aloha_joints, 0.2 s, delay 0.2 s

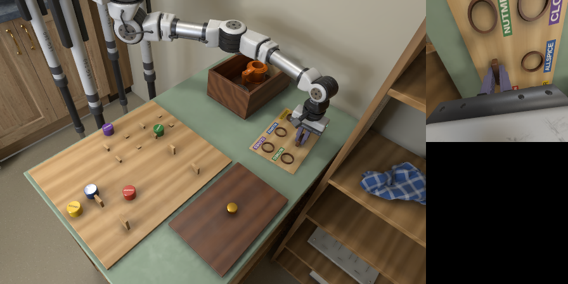R joints -35 92 94 47 86 89 77, 915 141 25, 0 0 -100, -100 -3 0, 11. Torso joints 623. Base. Camera 1053 -613 770, -37 54 -76, 78 62 7
[-0.612, 1.606, 1.638, 0.815, 1.503, 1.546, 1.341, 0.10, 0.623, 0.000, 0.000, 0.000]

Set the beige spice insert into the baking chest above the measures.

[-0.621, 1.655, 1.617, 0.823, 1.481, 1.594, 1.341, 0.00, 0.624, 0.000, 0.000, 0.000]
